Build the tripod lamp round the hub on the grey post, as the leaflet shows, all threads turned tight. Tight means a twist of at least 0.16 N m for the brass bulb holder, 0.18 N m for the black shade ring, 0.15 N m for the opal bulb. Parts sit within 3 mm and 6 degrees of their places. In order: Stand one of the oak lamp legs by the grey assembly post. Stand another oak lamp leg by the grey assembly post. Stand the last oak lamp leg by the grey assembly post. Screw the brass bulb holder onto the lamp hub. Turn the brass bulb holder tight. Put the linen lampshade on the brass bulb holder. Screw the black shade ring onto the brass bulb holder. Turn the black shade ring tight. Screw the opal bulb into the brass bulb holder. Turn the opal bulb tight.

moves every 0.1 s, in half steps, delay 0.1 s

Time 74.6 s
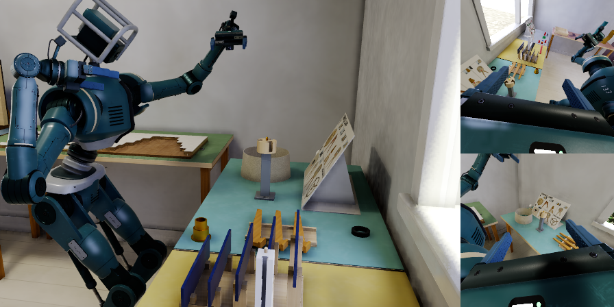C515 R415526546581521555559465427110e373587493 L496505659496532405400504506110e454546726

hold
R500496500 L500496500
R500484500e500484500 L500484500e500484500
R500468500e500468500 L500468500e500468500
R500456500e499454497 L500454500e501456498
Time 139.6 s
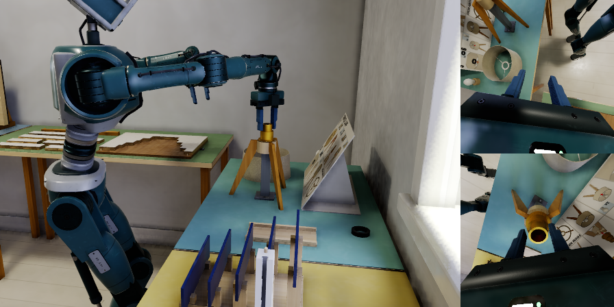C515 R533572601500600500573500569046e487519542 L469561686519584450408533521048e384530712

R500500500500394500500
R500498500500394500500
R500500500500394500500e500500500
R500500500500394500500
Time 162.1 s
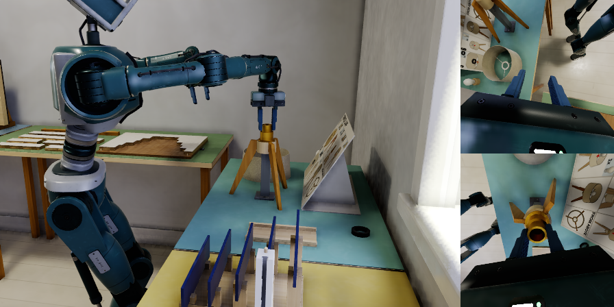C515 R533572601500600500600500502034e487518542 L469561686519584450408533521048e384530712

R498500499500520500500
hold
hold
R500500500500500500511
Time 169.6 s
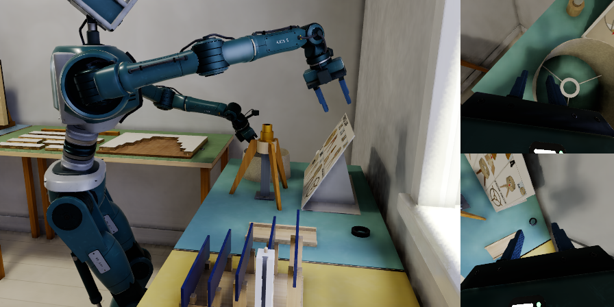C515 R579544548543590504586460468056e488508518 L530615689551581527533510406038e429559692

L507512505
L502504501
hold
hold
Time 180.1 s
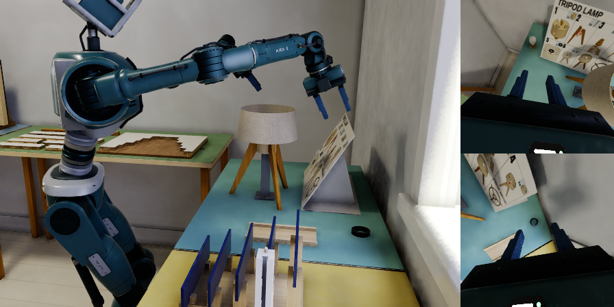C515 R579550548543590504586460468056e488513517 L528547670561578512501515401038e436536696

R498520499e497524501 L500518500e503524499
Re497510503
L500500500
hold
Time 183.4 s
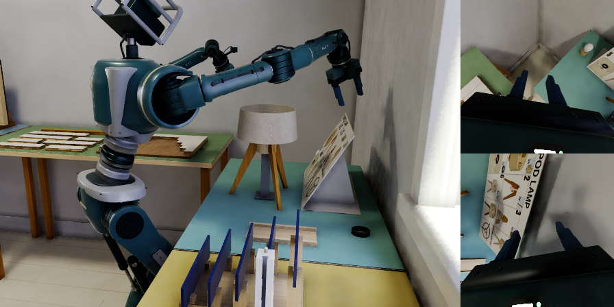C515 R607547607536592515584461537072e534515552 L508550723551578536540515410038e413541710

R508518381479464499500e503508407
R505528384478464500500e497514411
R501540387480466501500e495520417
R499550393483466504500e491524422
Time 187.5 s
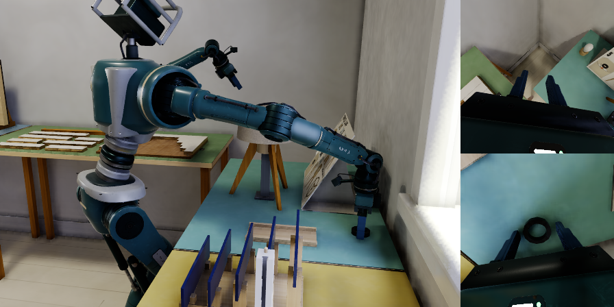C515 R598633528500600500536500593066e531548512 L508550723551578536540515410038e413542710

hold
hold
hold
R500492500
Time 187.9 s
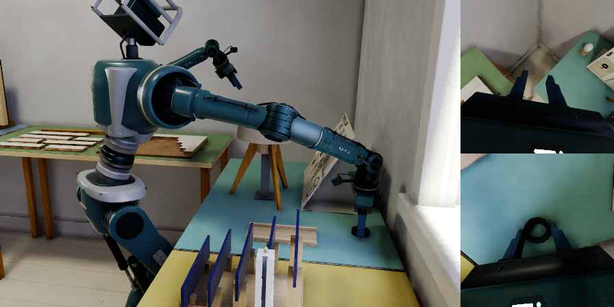C515 R598633528500600500536500593052e531548512 L508550723551578536540515410038e413542710

R497478501500496500500
R497460503497486501500
R493442508493472502500e497464486
R489424513489456500500
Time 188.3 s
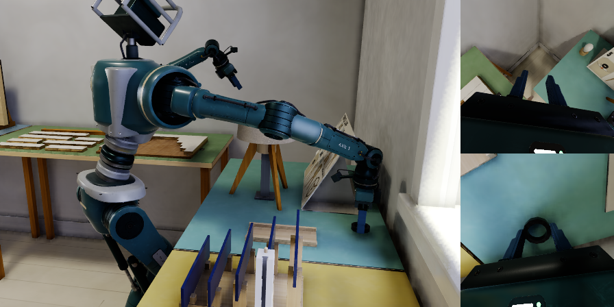C515 R597627529500600499529502596052e531543510 L508550723551578536540515410038e413542710

R483410522487442500500
R478404526487430500500
R476404530485424499500
R475408533485422499500
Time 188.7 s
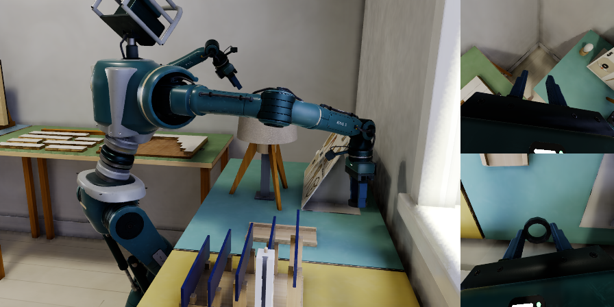C515 R593607534503599490482511598052e528535503 L508550723551578536540515410038e413542710

R471412536485422499500e490472486
R471416538487422500500e490470488
R470418540488422498500
R468422541490422498500
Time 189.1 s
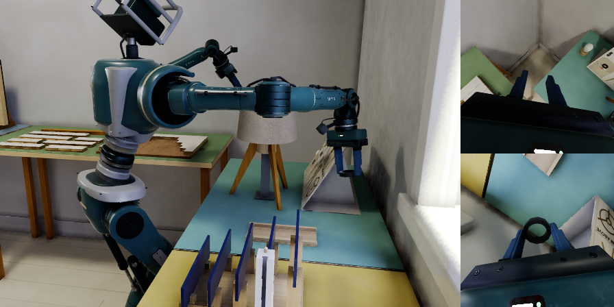C515 R587588543513598484430520569052e525530500 L508550723551578536540515410038e413542710

R467428543489422500500
R464432544489422500500
R463434548491420501500
R463438548493420502500
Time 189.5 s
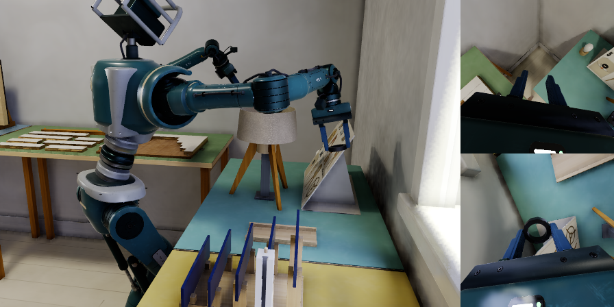C515 R580574551521597487406524523052e524528499 L508550723551578536540515410038e413542710

R460442549493420502500e499478504
R458446549490422503500
R458450549490422503500
R458456550492420504500
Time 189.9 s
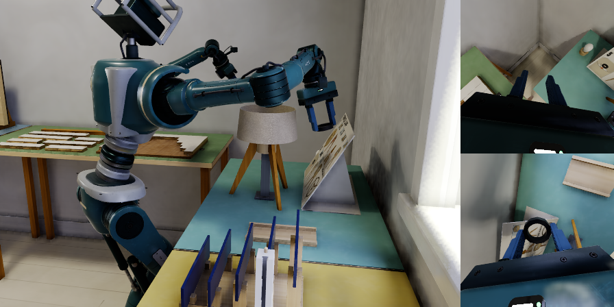C515 R570559563526597497413522456052e525523501 L508550723551578536540515410038e413541710

R456460550492420505500
R454464549492422505500
R454468549491422507500e507478522
R453472546491420507500e507476526
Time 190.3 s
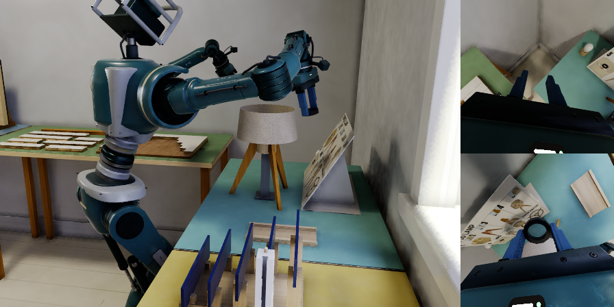C515 R562551573523597505447516417052e526520504 L508550723551578536540515410038e413541710

R453476546491420507500e508480529
R453484545491422507500e510482531
R453490545489422507500
R454496543490420505500
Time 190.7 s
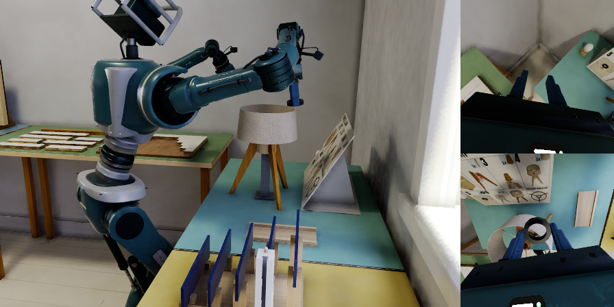C515 R551545585512599509512507401052e529514513 L508550723551578536540515410038e413541710

R454502543490420505500
R454512538489422507500
R456520537490422505500e511498538
R461530535492428505500e510500536
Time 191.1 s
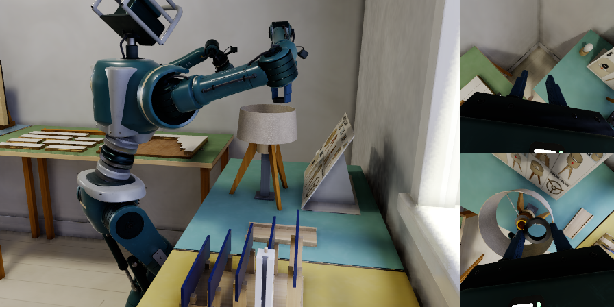C515 R540547594504600505566501425052e531514522 L508550723551578536540515410038e413541710

R466540528492436504500e510506531
R473546520495448502500
R482546513497466501500
R491538507497482501500
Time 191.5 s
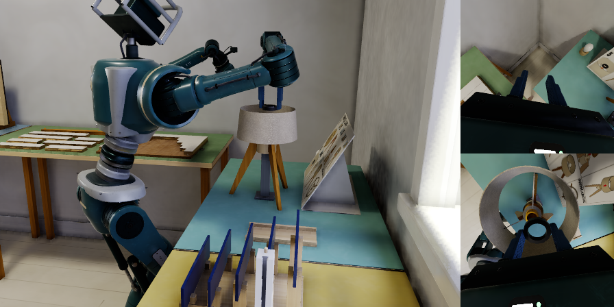C515 R534554600500600501591500458052e533515527 L508550723551578536540515410038e413541710

R496530505498492499500
R499522502500496500500
R500518500
R501514498
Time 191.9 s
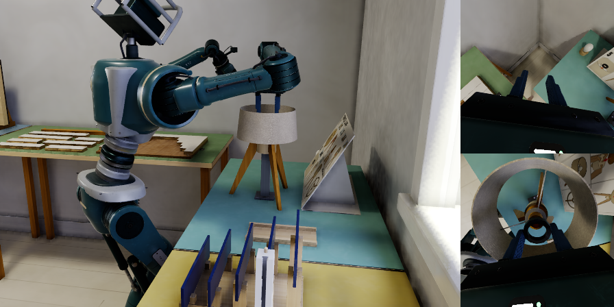C515 R533561601500600500594500467052e534518528 L508550723551578536540515410038e413541710

hold
hold
hold
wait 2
R500504506
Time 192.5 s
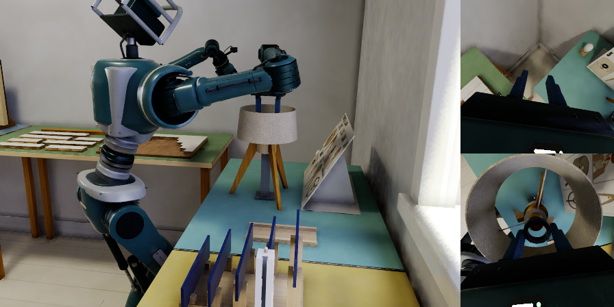C515 R533563601500600500594500467052e534519527 L508550723551578536540515410038e413541710

R500508513
R499514508
R499516502
R500518500
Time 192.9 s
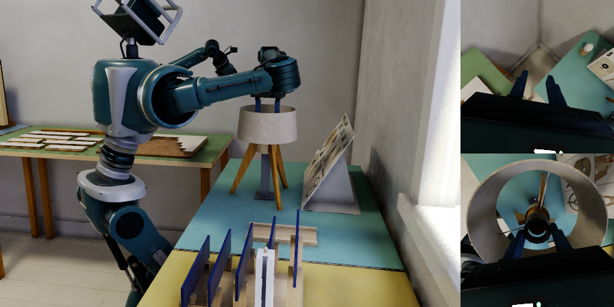C515 R533565602500600500594500467052e535520529 L508550723551578536540515410038e413541710

R500518500
hold
hold
R500500500
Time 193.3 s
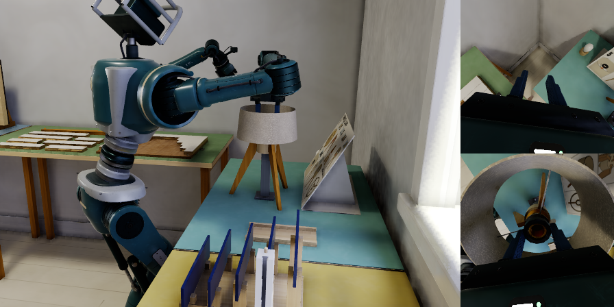C515 R533568602500600500594500467052e535521529 L508550723551578536540515410038e413541710

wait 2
R500506500
R500510500
R500510500
R500510500
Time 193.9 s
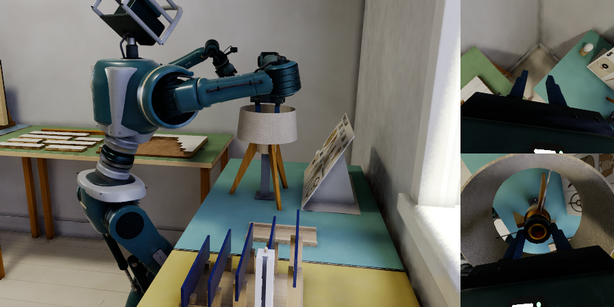C515 R533570602500600500594500467052e535522529 L508550723551578536540515410038e413541710

R500508500
R500506500
R500506500
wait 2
R500506500500546500500e498492499
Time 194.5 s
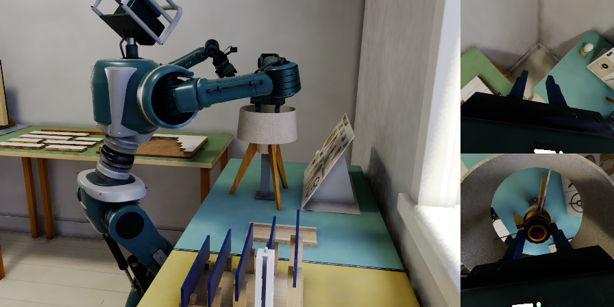C515 R533571602500600500594500467052e535522528 L508550723551578536540515410038e413541710

R498506499500590500500
R500506500500604500500
R500506500500606500500e497490501
R500506500500608500500
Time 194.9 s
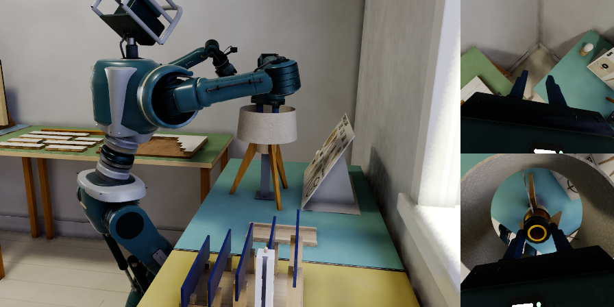C515 R533571602500600500565500424052e535521528 L508550723551578536540515410038e413541710

R500506500500608500500
R500506500500608500500e497490501
R501506498500608500500
R501506498500606500500
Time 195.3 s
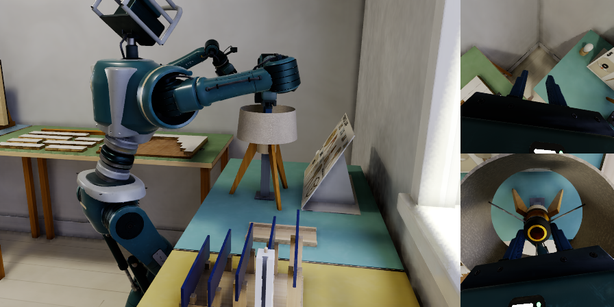C515 R533571602500600500489500401052e534519528 L508550723551578536540515410038e413542710

R501506498499606502500e497490501
R501506498499608502500
R499506497498608499500
R499506497498608499500e497488501
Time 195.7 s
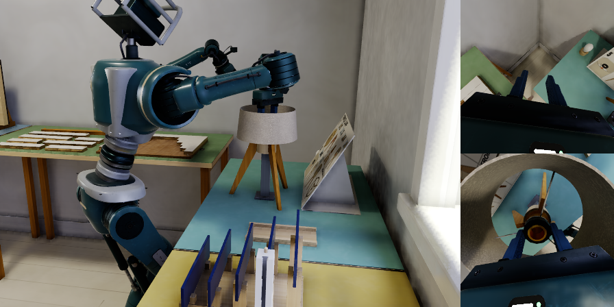C515 R533571603500600501415500447052e534516528 L507550723551578536540515410038e413542710

R499506497500608500500
R499506497500608500500
R499506497499608502500e497490503
R499506497499606502500
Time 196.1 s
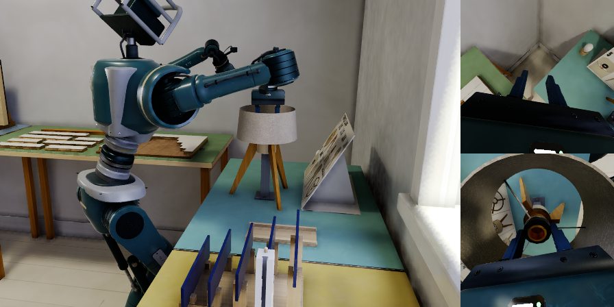C515 R533571603500600501403500525052e533514528 L508550723551578536540515410038e413541710

R499506497498606499500
R499506497497608501500e496486505
R499506497499608502500
R499506497500608500500
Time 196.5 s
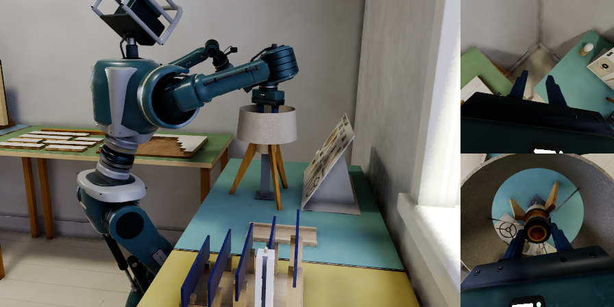C515 R533571603500600501451499587052e532511528 L508550723551578536540515410038e413541710

R499504497498608499500e495486502
R499504497497606501500
R499504497500606500500e493482502
R499504497498608499500
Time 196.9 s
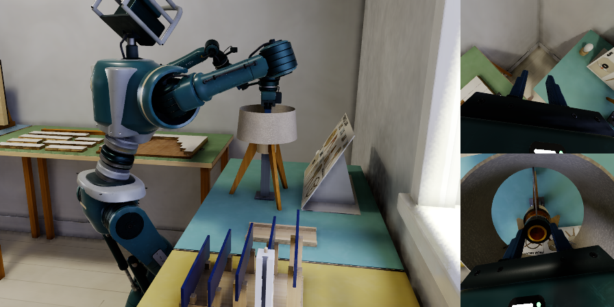C515 R533571603500600501529499596052e531508528 L508550723551578536540515410038e413541710

R499504497498608499500
R499504497498608499500e494484504
R499504497498600499500
R499504497498562499500
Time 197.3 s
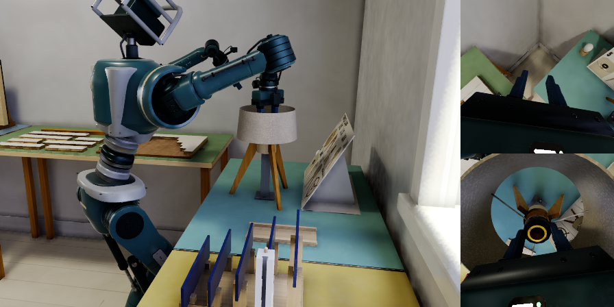C515 R533571603500600501589499545052e530505529 L508550723551578536540515410038e413541710

R499504497497522501500
hold
hold
R499504497498500499511
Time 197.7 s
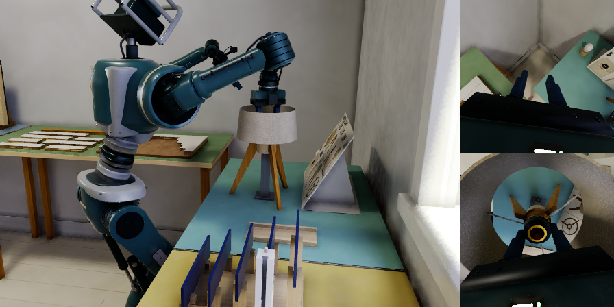C515 R533571603500600501596500529052e529504529 L508550723551578536540515410038e413541710

hold
hold
hold
R500498500499476502500
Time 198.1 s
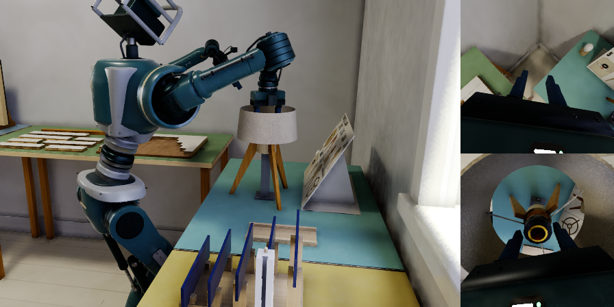C515 R533571602501600500596499529063e529505529 L508550723551578536540515410038e413541710

R500496500499432502500e503506499
R502498501500402500500
R502498501500394500500
R500500500499392502500e505514498
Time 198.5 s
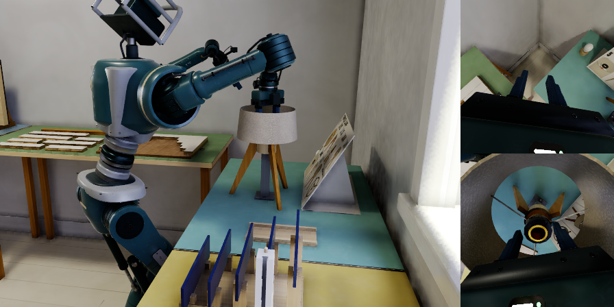C515 R533571602500600500575500567063e530506529 L508550723551578536540515410038e413541710

R500500500499392502500
R500500500500392500500
R500500500500392500500e505512498
R500500500499392502500
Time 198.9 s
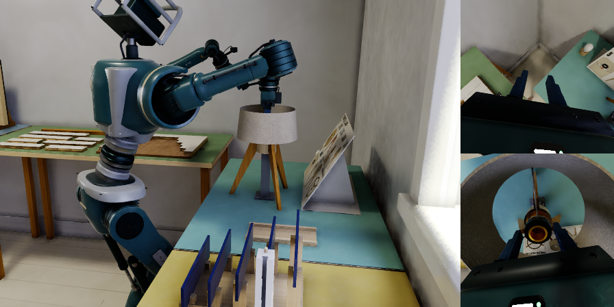C515 R533571602500600500502500600063e532510528 L508550723551578536540515410038e413542710

R499500502500392500500
R500500500500392500500e503510499
R500500500499392502500
R500500500499392502500
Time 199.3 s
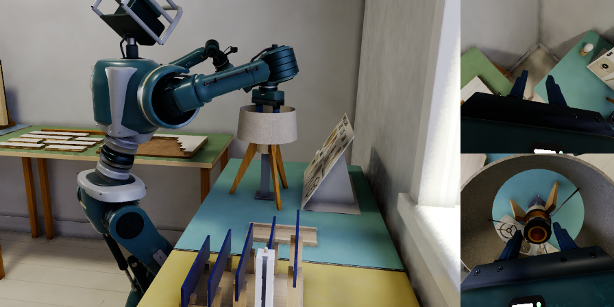C515 R533571602500600500421500562063e533513528 L508550723551578536540515410038e413542710

R500500500500392500500e503508499
R500500500500392500500
R499500502500392500500
R500500500500392500500e503510499
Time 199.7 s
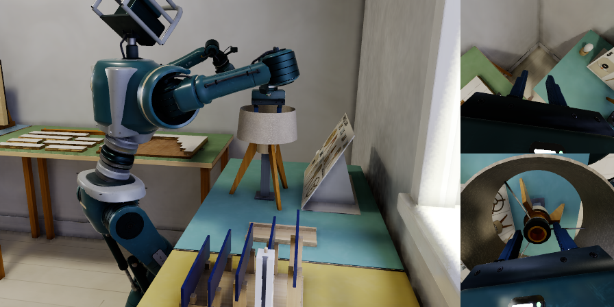C515 R533571602500600500400500494063e533515528 L508550723551578536540515410038e413542710

R500500500500392500500
R500500500500392500500
R500500500500392500500e502506501
R500500500500392500500
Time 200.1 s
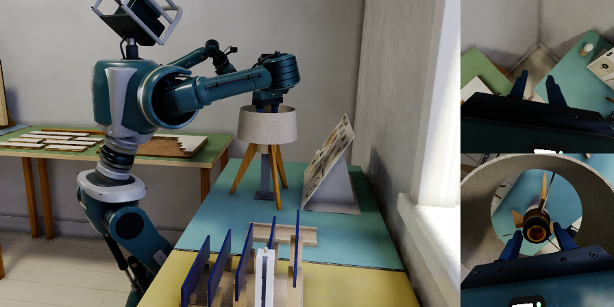C515 R533571602500600500445500417063e534518528 L508550723551578536540515410038e413542710

R500498500500392500500
R500500500500392500500e502508501
R500500500500392500500
R500500500500392500500
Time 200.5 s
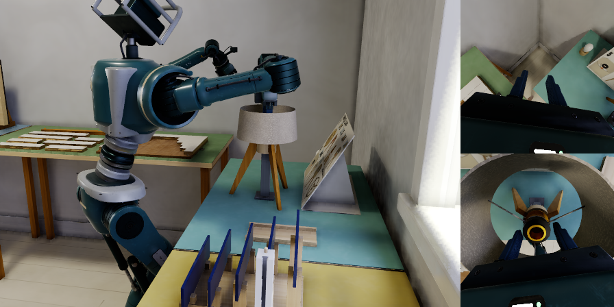C515 R533571602500600500524500403063e535520528 L508550723551578536540515410038e413541710

R500500500500394500500e502508501
R500500500500394500500
R500500500500392500500
R500500500500416500500e501506503
